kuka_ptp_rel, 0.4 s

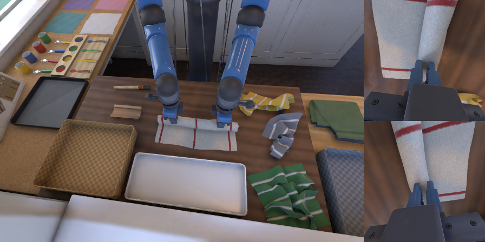R joints -19 13 77 0 -89 -71, 490 -75 871, 0 0 -100, 100 -1 0, 12. L joints -12 11 79 0 -90 -78, 490 125 871, 0 0 -100, -100 1 0, 12. Torso joints 816. Base. Camera 858 51 1540, -47 -12 -87, -13 99 -6

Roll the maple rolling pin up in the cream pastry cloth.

R: PTP_REL {A1 0.67, A2 2.65, A3 -3.62, A4 0.01, A5 0.97, A6 -0.67}
R: GRIP(12.0)
L: PTP_REL {A1 0.38, A2 2.66, A3 -3.70, A4 -0.01, A5 1.03, A6 -0.38}
